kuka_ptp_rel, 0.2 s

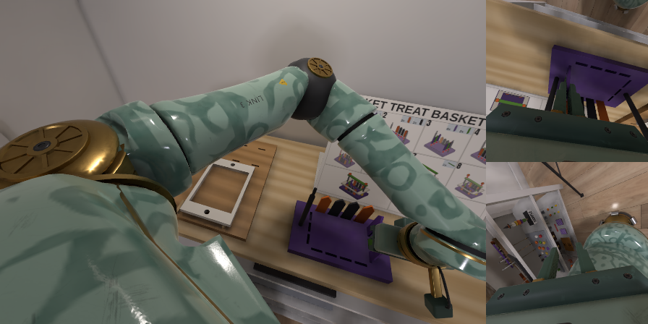R joints -2 46 -80 66 -98 -37 77, 147 -299 538, 54 37 -76, -69 -32 -65, 34. L joints 97 8 -111 97 -139 97 -79, 467 27 906, 29 18 -94, -59 81 -2, 5. Torso joints 334. Base. Head 54 47. Camera 115 64 1370, 40 55 -73, 81 -59 0

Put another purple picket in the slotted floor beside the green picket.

R: PTP_REL {A1 0.02, A2 -0.01, A3 -0.04, A4 -0.06, A5 -0.06, A6 -0.04, A7 0.11}
L: PTP_REL {A1 0.09, A2 -0.20, A3 -0.18, A4 0.01, A5 -0.17, A6 0.15, A7 0.16}
L: GRIP(18.8)
